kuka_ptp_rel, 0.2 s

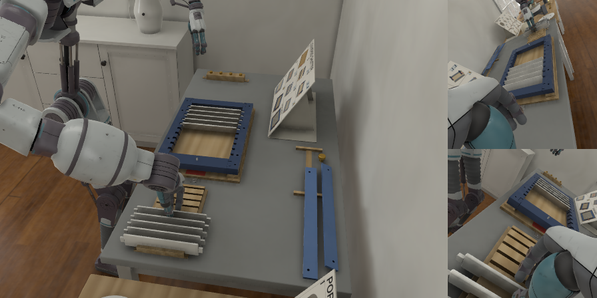R joints 69 81 -90 99 119 -53 -91, 458 -472 854, 0 -6 -100, 1 100 -6, 12, tips 21 42 153, 30 74 154, 6 74 154. L joints 45 107 -69 128 122 -32 -66, 342 432 992, 0 0 -100, -46 89 0, 50, tips 22 -23 153, 29 -93 155, 6 -93 154. Torso joints 555. Base. Camera 757 -1329 1736, -13 80 -59, 99 16 0

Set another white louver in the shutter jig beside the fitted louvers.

R: PTP_REL {A1 -0.15, A2 -0.08, A3 0.00, A4 -0.03, A5 -0.05, A6 0.13, A7 0.00}
R: GRIP(12.1)
L: PTP_REL {A1 0.01, A2 -0.02, A3 -0.05, A4 -0.05, A5 0.06, A6 -0.02, A7 -0.08}
L: GRIP(49.9)
